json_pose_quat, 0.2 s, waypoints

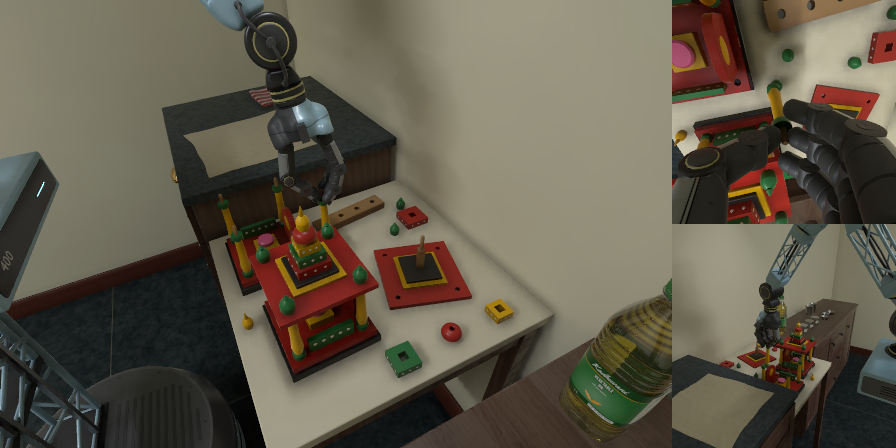R 667 11 958, 15 -17 -97, 98 -10 17, 4, tips 0 -15 175, 30 8 177, 0 13 178, -30 5 177. Base. Camera 503 -579 1364, 24 74 -63, 93 -36 -7
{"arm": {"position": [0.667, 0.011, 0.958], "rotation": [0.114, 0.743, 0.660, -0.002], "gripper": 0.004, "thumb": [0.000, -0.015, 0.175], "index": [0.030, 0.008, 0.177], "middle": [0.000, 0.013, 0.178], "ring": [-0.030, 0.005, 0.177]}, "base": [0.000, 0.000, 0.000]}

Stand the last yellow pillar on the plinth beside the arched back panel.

{"arm": {"position": [0.623, 0.019, 0.958], "rotation": [0.110, 0.760, 0.640, -0.007], "gripper": 0.000, "thumb": [0.000, -0.010, 0.173], "index": [0.030, 0.007, 0.177], "middle": [0.000, 0.007, 0.176], "ring": [-0.030, 0.004, 0.177]}}
